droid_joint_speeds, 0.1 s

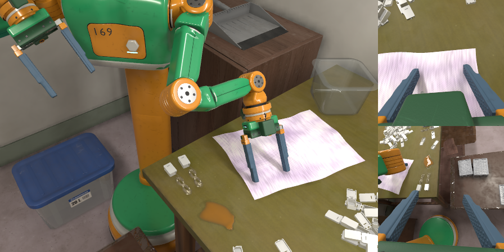R joints 71 50 -28 142 -79 90 52, 291 -50 994, 31 60 -73, 66 -70 -29, 80. L joints 63 -8 121 132 -9 -95 -104, 259 399 738, 54 31 -78, 50 -87 0, 80. Torso joints 701. Camera 806 262 1370, -73 -10 -67, -14 99 1

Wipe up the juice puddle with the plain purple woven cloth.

[0.00, 0.00, 0.00, 0.00, 0.00, 0.00, 0.00, 0.00, 0.00, 0.00, 0.00, 0.00, 0.00, 0.00, 0.00, 0.00, 0.000]
